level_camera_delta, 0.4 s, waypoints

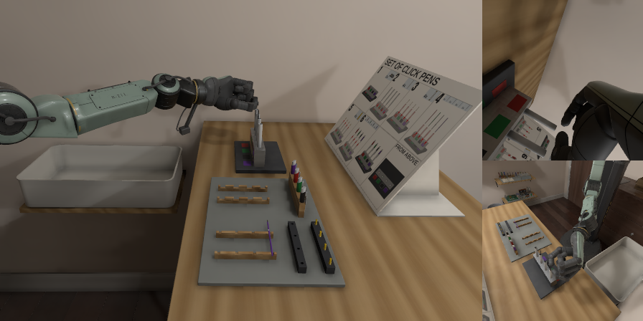R 58 269 921, 98 14 -15, 16 -2 99, 3, tips 22 40 128, 24 72 131, 8 52 87, -13 49 77. Camera 1225, 1 43 90, 100 -3 0

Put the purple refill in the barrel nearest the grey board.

R490497502500500500499t500500500i500500500m499500502r500500502
